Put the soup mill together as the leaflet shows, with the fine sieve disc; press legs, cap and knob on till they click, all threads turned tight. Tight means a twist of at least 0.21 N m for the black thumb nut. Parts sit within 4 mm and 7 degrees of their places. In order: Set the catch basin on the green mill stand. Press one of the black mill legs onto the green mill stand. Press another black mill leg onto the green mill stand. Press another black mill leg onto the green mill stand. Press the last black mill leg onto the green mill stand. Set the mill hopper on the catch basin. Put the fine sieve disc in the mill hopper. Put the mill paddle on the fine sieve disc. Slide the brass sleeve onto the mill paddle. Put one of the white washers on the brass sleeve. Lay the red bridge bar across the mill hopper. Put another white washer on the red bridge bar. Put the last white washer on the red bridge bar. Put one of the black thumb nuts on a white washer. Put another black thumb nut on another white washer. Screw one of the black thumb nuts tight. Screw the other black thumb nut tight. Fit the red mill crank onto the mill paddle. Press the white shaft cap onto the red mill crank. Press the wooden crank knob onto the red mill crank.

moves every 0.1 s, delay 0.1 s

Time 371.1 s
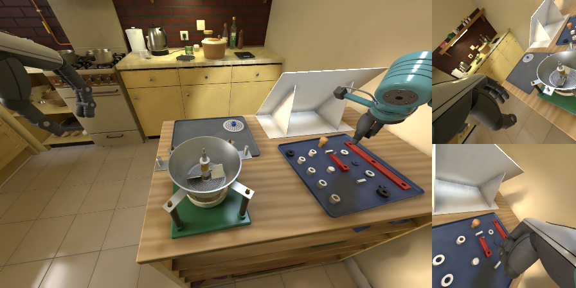C543 R603575335500600499584501554000t521544580i518548624m506543574e623520262 L440536303501600500484500401035t515478624i524428625m506428625e373521260

R551521510500504500500
R551522510500504499500
R550523511501503499500
R548523510501502500500
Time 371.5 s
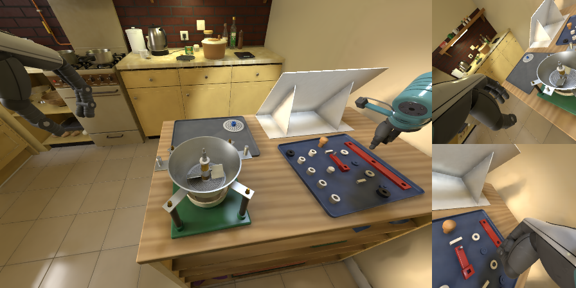C543 R625585339500600499587501549000t521544580i518548624m506543574e627527258 L440536303501600500484500401035t515478624i524428625m506428625e373521260

R542521509
R534517508
R520511505
R509505503
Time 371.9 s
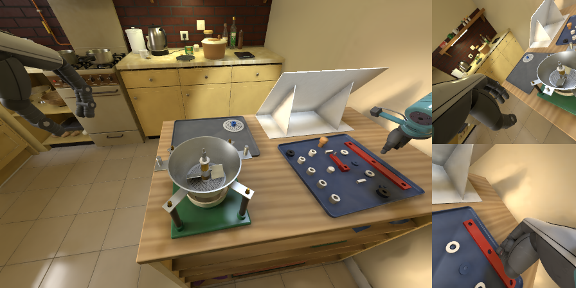C543 R641593343499600500588501548000t521544580i518548624m506543574e627532258 L440536303501600500484500401035t515478624i524428625m506428625e373521260

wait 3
R500500500
hold
hold
R500513501
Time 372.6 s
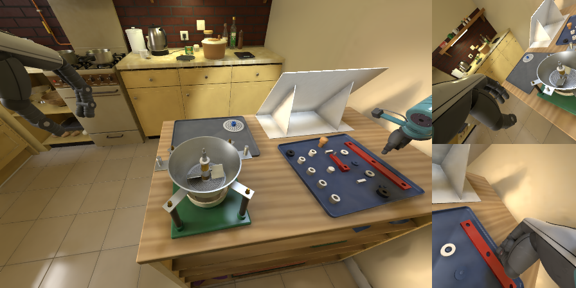C543 R643594343500600500588500548000t521544580i518548624m506543574e627533259 L440536303501600500484500401035t515478624i524428625m506428625e373521260

R500526502500500499500
R500530502
R499524501
R499514500
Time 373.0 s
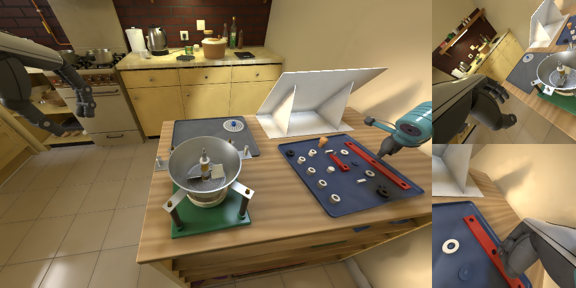C543 R643602344500600500588500548000t521544580i518548624m506543574e627535261 L440536303501600500484500401035t515478624i524428625m506428625e373521260

hold
R496501499i499501500
R492501498e501503499
R490501497e501503499
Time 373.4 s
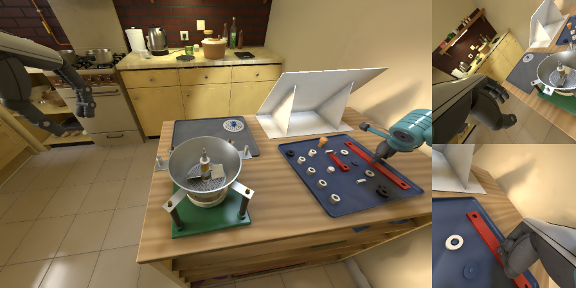C543 R642606344501600500588499548000t521544580i518547624m506543574e626537261 L440536303501600500484500401035t515478624i524428625m506428625e373521260

R490501497e501503499
R490501497
R491501498i499503501
R494501499
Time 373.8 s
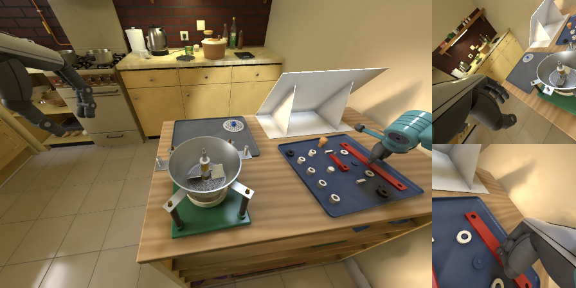C543 R638606343501600500588499548000t521544580i518546624m506543574e627538261 L440536303501600500484500401035t515478624i524428625m506428625e373521260

R498500500i499503501
R499498500i499503501
R500494500
R500487500
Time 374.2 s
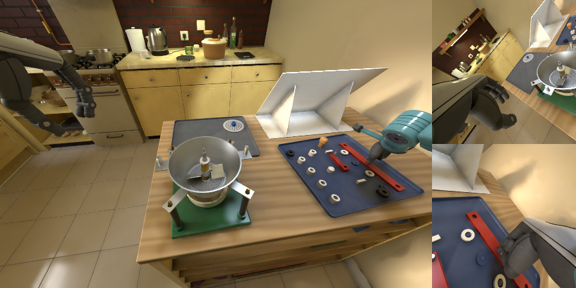C543 R636605342501600500588499548000t521544580i517549625m506543574e627538260 L440536303501600500484500401035t515478624i524428625m506428625e373521260

R500480500i500499500
R500473500i500498499
R500470500
R500479500
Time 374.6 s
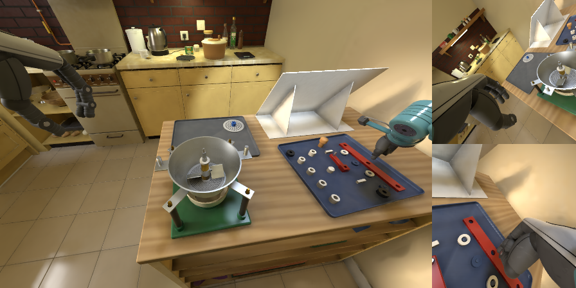C543 R636597342500600500588499548000t521544580i517548625m506543574e628536259 L440536303501600500484500401035t515478624i524428625m506428625e373521260

hold
hold
hold
hold
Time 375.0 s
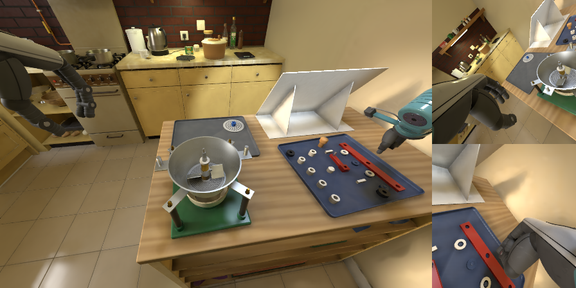C543 R636592342500600500588499548000t521544580i517548624m506543574e628534258 L440536303501600500484500401035t515478624i524428625m506428625e373521260

Ri500498500
Rt499501508i499507502
Rt498492529i498526504
Rt496468542i498546502
Rt495449533i499548498
Rt497455514i500532495
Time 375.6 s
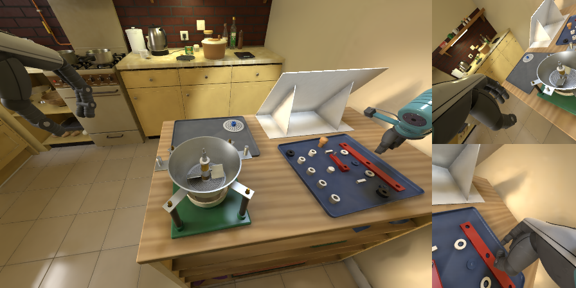C543 R636592342500600500588499548022t518527618i515583628m506543574e628534258 L440536303501600500484500401035t515478624i524428625m506428625e373521260

Rt498472499
hold
hold
Rt500498500
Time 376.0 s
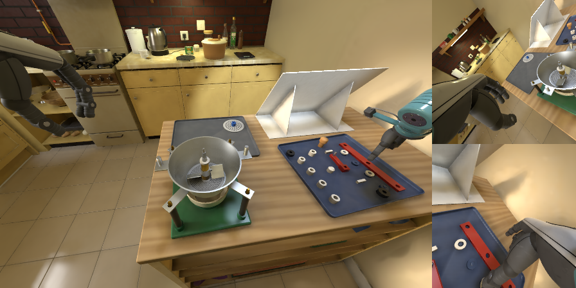C543 R636592342500600500588499548070t515489623i515605624m506543574e628534258 L440536303501600500484500401035t515478624i524428625m506428625e373521260

hold
hold
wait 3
R501501499500502500500t500502501i500493502
R501503498500504500500t500507502i500486502
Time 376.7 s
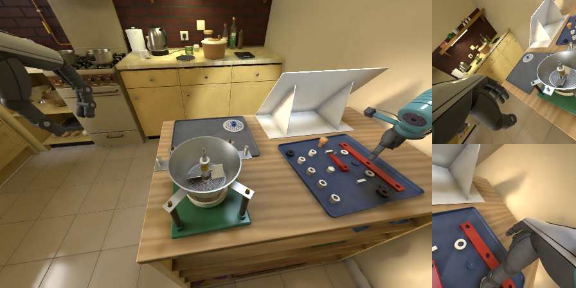C543 R636592342500600500588499548072t515488623i515605624m506543574e628534258 L440536303501600500484500401035t515478624i524428625m506428625e373521260

R500504498500505500500t500511502i500484497
R500504498500505500500t500512501i500488494
R500504498500505500500t500510500i500490486
R500504498500505500500i501489486
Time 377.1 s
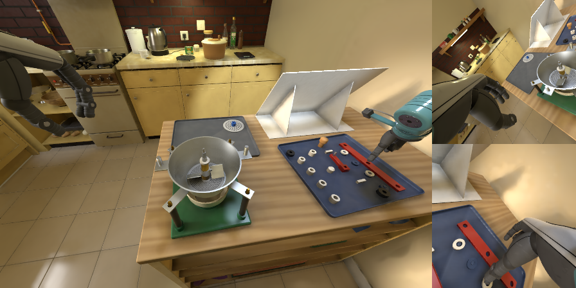C543 R636594341500600500591500541049t515500626i515586620m506543574e627535259 L440536303501600500484500401035t515478624i524428625m506428625e373521260

R500503498500505500500t500503497i501490490
R501503497500505500500t500506492i500497496e498496504
R501504497499505500500t500511484i500498499e498497503
R500504498500505500500t500510484i500497499
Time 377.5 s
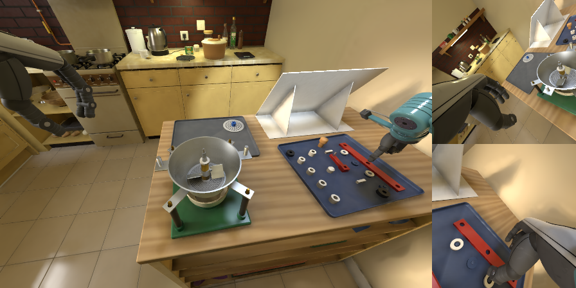C543 R637596340500600500594500534036t516509620i516575608m506543574e627535260 L440536303501600500484500401035t515478624i524428625m506428625e373521260

R500505498500505500500t501509489
R500503498500505500500t499498502
R500503497500505500500t500501500i501496499m500500498
R500504497500504500500t501503498i500502500m500500499
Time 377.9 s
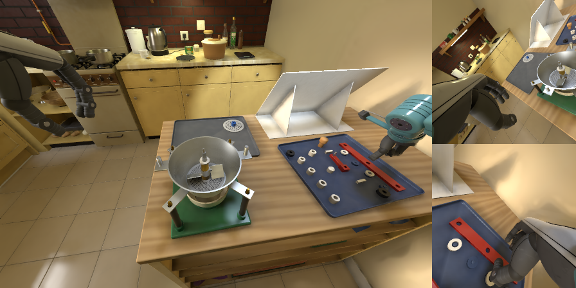C543 R637597339500600500596500527027t516516610i517572607m506543574e626535261 L440536303501600500484500401035t515478624i524428625m506428625e373521260

R500505498t501503496i500501500
R500504498500501500500t500505497i500497499m500500498
R500503498t500500499i500500501m500500501
Rt500502500i500498500m500500501
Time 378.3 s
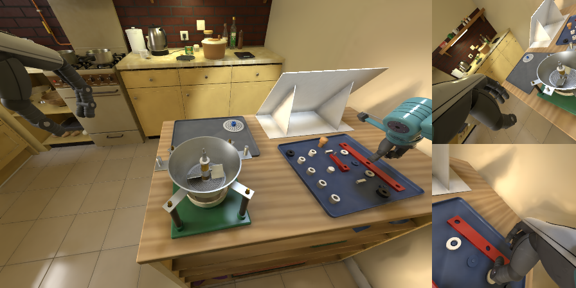C543 R637599338500600500597500524021t516521606i517570607m506544572e626535262 L440536303501600500484500401035t515478624i524428625m506428625e373521260

Rt500500501i499502501m500500502
hold
Ri500502500
hold
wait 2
